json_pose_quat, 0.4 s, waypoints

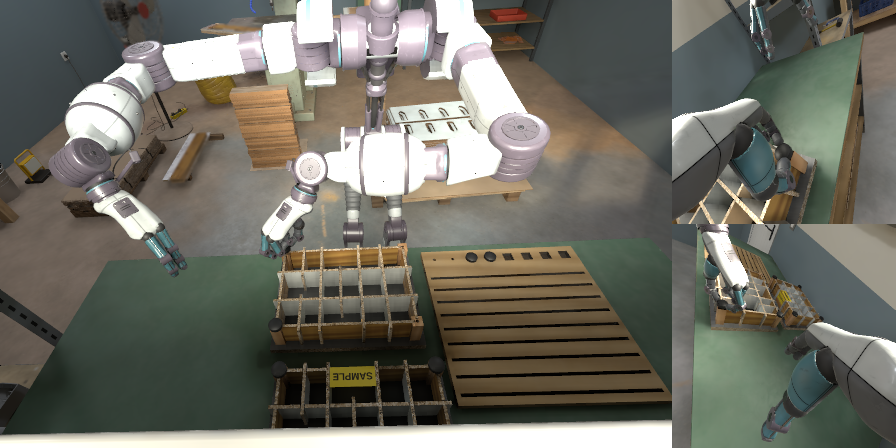R 623 -576 187, 0 0 -100, 66 75 0, 119, tips 21 -14 152, 30 130 154, 6 130 155. L 561 -295 96, 0 0 -100, -70 71 0, 12, tips 24 -36 133, 26 -81 135, 9 -56 78. Base. Camera 1139 -123 772, -70 -4 -71, 1 100 -6
{"right": {"position": [0.623, -0.576, 0.187], "rotation": [0.001, 0.354, 0.935, -0.002], "gripper": 0.119, "thumb": [0.021, -0.014, 0.152], "index": [0.030, 0.130, 0.154], "middle": [0.006, 0.130, 0.155]}, "left": {"position": [0.561, -0.295, 0.096], "rotation": [0.002, 0.380, -0.925, 0.002], "gripper": 0.012, "thumb": [0.024, -0.036, 0.133], "index": [0.026, -0.081, 0.135], "middle": [0.009, -0.056, 0.078]}, "base": [0.000, 0.000, 0.000]}

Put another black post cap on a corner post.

{"left": {"position": [0.561, -0.295, 0.090], "rotation": [0.001, 0.380, -0.925, 0.002], "gripper": 0.000, "thumb": [0.025, -0.043, 0.130], "index": [0.027, -0.075, 0.133]}}
